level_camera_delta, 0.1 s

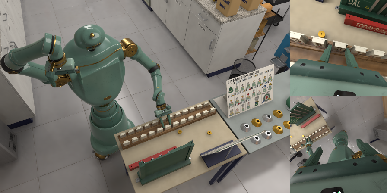R -353 732 641, 2 100 -5, -99 2 -13, 110. L 146 1311 755, 28 70 -66, -92 0 -39, 43. Base. Camera 1364, 0 79 61, 100 0 0

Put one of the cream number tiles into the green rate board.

R500500500 L500500500500500500477 B500500500
